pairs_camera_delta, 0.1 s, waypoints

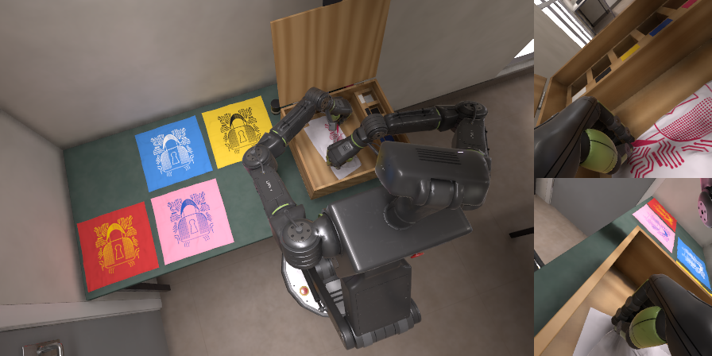R 254 -43 1215, 5 31 95, -91 40 -9, 0, tips 13 41 124, 21 45 124, 2 49 126, -13 47 122, -28 49 109. L 274 -217 1298, 4 33 94, -94 33 -8, 0, tips 15 -40 122, 22 -49 125, 3 -44 124, -12 -47 122, -28 -49 110. Base. Camera 1194, -3 -32 -95

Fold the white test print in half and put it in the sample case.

R: position x=+10 y=-9 z=-8 rotation rx=+0.3 ry=+0.0 rz=+1.0 grip=+1 thumb thumb_x=+6 thumb_y=+32 thumb_z=-17 index index_x=-2 index_y=-17 index_z=-8 middle middle_x=+3 middle_y=-10 middle_z=-6 ring ring_x=+0 ring_y=+1 ring_z=+0 little little_x=+0 little_y=+1 little_z=+0 | L: position x=+0 y=+0 z=+0 rotation rx=-0.3 ry=+0.2 rz=-0.6 thumb thumb_x=+4 thumb_y=-29 thumb_z=-15 index index_x=-3 index_y=+16 index_z=-9 middle middle_x=+2 middle_y=+6 middle_z=-4 little little_x=+0 little_y=-1 little_z=+0 | base forward=+0 left=+1 turn_left=+0.0
